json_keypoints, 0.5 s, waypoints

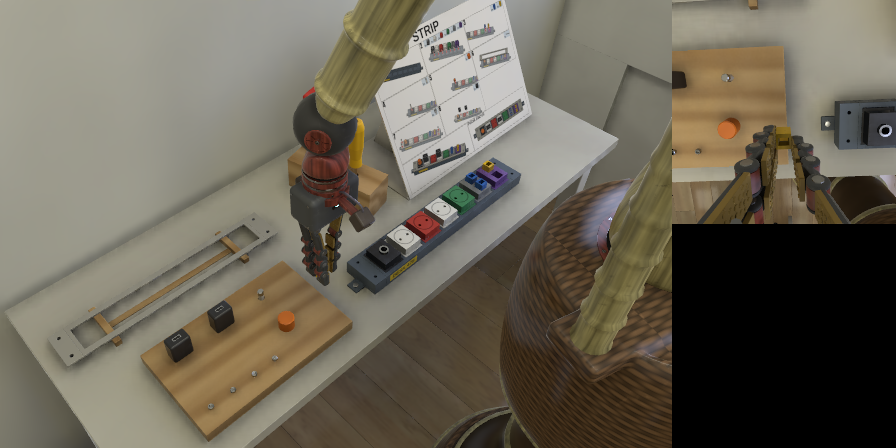R 322 374 112, 0 1 -100, 28 -96 -1, 15. Base. Camera -268 649 879, 62 -31 -72, -44 -90 0
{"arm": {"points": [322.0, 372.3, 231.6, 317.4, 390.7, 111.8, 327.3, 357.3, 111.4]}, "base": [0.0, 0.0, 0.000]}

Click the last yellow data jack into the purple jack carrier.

{"arm": {"points": [369.9, 175.3, 231.0, 366.6, 189.1, 111.0, 374.6, 162.2, 111.0]}, "base": [-0.1, 0.2, 0.000]}
